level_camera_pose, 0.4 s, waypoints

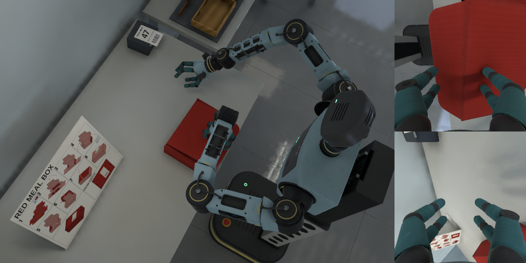R 100 1485 851, -75 66 -7, 65 71 -26, 52, tips 19 -34 131, 19 34 131, -19 34 131, -19 -34 131. L 245 1474 569, 0 100 0, -86 0 51, 77, tips 19 47 131, 19 -47 131, -19 -47 131, -19 47 131. Base. Camera 1594, 10 92 37, 99 -11 0
R525871463425566493565571474052t500500500i500500500m500500500r500500500 L561868392500600500414500551077t500500500i500500500m500500500r500500500 B500500500

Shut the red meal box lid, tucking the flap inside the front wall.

R513880439438568461578558477052i500500501m500501500r500500499 L561869392500600500414500551078t500500501r500501500
